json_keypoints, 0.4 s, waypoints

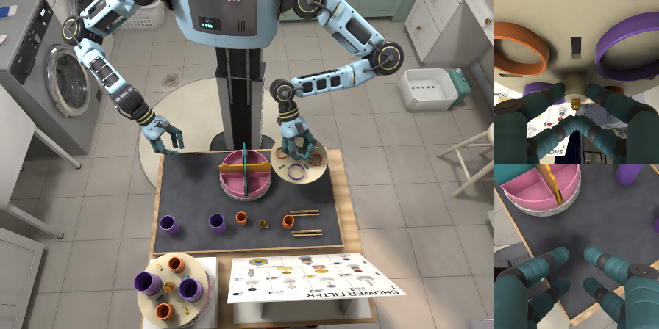R 403 -137 166, 19 49 -85, 93 -36 0, 14, tips 19 -15 131, 19 15 131, -19 15 131, -19 -15 131. L 381 288 187, 51 42 -75, -63 77 0, 15, tips 18 15 130, 19 -16 131, -19 -5 126, -19 5 127. Base. Camera 886 197 1034, -47 -8 -88, -15 99 -1
{"right": {"points": [380.3, -196.2, 268.4, 387.3, -131.3, 166.3, 418.8, -143.4, 166.3], "thumb": [18.6, -14.8, 130.6], "index": [18.6, 15.1, 130.7], "middle": [-18.6, 14.8, 130.9], "ring": [-18.6, -14.5, 131.0]}, "left": {"points": [320.2, 237.9, 277.8, 370.1, 301.6, 187.5, 392.2, 274.6, 187.4], "thumb": [18.4, 14.9, 129.8], "index": [18.6, -16.1, 130.5], "middle": [-18.6, -5.0, 126.4], "ring": [-18.6, 5.2, 126.8]}, "base": [0.0, 0.0, 0.000]}

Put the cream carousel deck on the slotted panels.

{"right": {"points": [380.5, -196.8, 268.1, 387.3, -131.8, 166.1, 419.1, -144.0, 166.2], "thumb": [18.6, -15.0, 130.6], "index": [18.6, 14.8, 130.7], "middle": [-18.6, 15.4, 130.9], "ring": [-18.6, -15.3, 131.0]}, "left": {"points": [333.9, 117.4, 290.3, 407.1, 148.7, 199.9, 412.6, 129.4, 199.9], "thumb": [18.4, -6.2, 120.2], "index": [18.6, 17.0, 111.5], "middle": [-18.6, 14.6, 113.4], "ring": [-18.6, -14.8, 114.7]}, "base": [-0.1, 0.0, 0.000]}
